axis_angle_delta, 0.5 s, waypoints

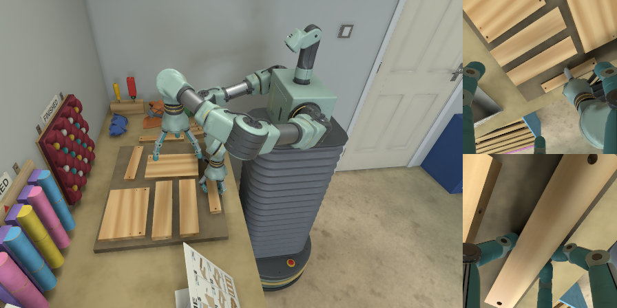R 374 138 41, 1 0 -100, -100 0 -1, 37, tips 0 -38 146, 12 16 141, -12 17 141. L 517 200 325, 0 0 -100, 0 -100 0, 142, tips 0 82 147, 71 -41 147, -71 -41 147. Base. Camera 484 946 900, -16 -76 -63, -99 16 6

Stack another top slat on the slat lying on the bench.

right position: -0.2 0.0 -0.1; rotation: -0.05 -1.00 -0.02 1.5; gripper: 2.2; thumb: 0.0 2.7 -0.9; index: -0.9 -1.4 -0.7; middle: 0.9 -1.4 -0.7
left position: 0.0 0.0 0.0
base: 0.0 0.0 0.0
